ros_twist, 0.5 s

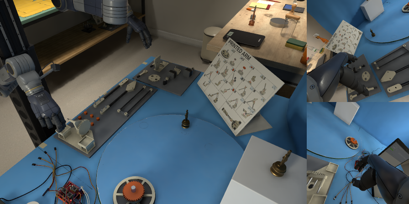R 339 -185 189, 0 -1 -100, 96 -27 1, 29, tips 15 25 124, 23 69 125, 6 69 124, -10 40 66, -21 39 59. L 316 393 252, 0 0 -100, -100 0 0, 96, tips 15 12 123, 21 -106 124, 4 -106 125, -13 -107 122, -28 -104 102. Base. Camera 951 -543 816, -38 66 -65, 87 50 -1

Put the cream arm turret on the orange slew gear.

right_twist: {linear: {x: -0.022, y: 0.182, z: -0.074}, angular: {x: 0.02, y: 0.01, z: 0.38}}
right_gripper: {position: 0.031}
right_thumb: {thumb_x: -0.001, thumb_y: -0.024, thumb_z: 0.007}
right_index: {index_x: 0.003, index_y: 0.013, index_z: 0.003}
right_middle: {middle_x: 0.000, middle_y: 0.011, middle_z: 0.006}
right_ring: {ring_x: 0.000, ring_y: 0.000, ring_z: 0.004}
right_little: {little_x: 0.000, little_y: -0.001, little_z: 0.003}
left_twist: {linear: {x: 0.000, y: 0.000, z: 0.000}, angular: {x: 0.00, y: 0.00, z: 0.00}}
left_gripper: {position: 0.096}
left_thumb: {thumb_x: 0.000, thumb_y: 0.000, thumb_z: 0.000}
left_index: {index_x: 0.000, index_y: 0.000, index_z: 0.000}
left_middle: {middle_x: 0.000, middle_y: 0.000, middle_z: 0.000}
left_ring: {ring_x: 0.000, ring_y: 0.000, ring_z: 0.000}
left_little: {little_x: 0.000, little_y: 0.000, little_z: 0.000}
cmd_vel: {linear: {x: 0.000, y: 0.000}, angular: {z: 0.000}}
